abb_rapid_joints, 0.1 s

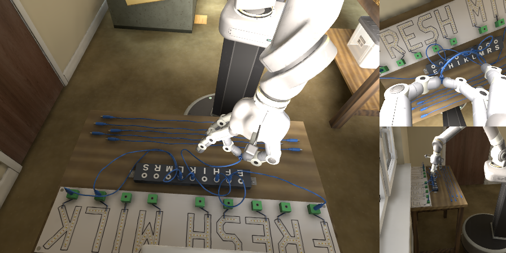R joints -32 29 -24 106 -3 47 89, 609 89 167, 13 -7 -99, -13 -99 6, 3, tips 0 -16 159, 30 94 176, 0 10 161, -30 95 177. Torso joints 768. Base. Camera 892 53 645, -54 -19 -82, -35 94 2
MoveAbsJ [-31.7,28.9,-24.3,106.3,-3.1,47.1,88.9], vmax, fine, tool0;
g_MoveTo 2.6;
Set_thumb [0.0,-15.8,158.6];
Set_index [30.3,94.0,176.0];
Set_middle [0.0,10.1,161.0];
Set_ring [-30.3,94.7,176.6];
Set_torso [767.7];
Set_base [0.0,0.0,0.0];

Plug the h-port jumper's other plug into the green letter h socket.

MoveAbsJ [-25.8,26.1,-19.6,111.6,1.1,33.1,78.8], vmax, fine, tool0;
g_MoveTo 0.0;
Set_thumb [0.0,8.0,140.5];
Set_index [30.3,94.1,175.9];
Set_middle [0.0,-25.0,130.9];
Set_ring [-30.3,94.6,176.7];
